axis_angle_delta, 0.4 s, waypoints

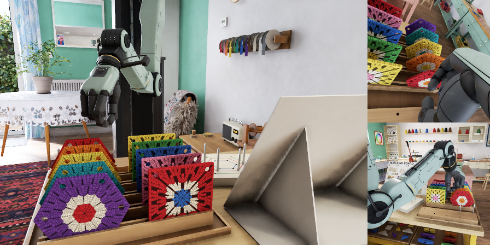R 465 -296 147, 1 1 -100, 78 -63 0, 4, tips 22 39 129, 24 74 131, 8 52 89, -13 48 80. Camera 1163 -453 304, -85 48 -20, 49 87 2

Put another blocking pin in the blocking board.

position: -1.9 -5.3 -3.9; rotation: -0.10 0.10 -0.99 4.4; gripper: 0.5; thumb: 0.0 -0.1 0.0; index: 0.0 0.0 0.0; middle: 0.0 0.0 0.0; ring: 0.0 0.0 -0.1
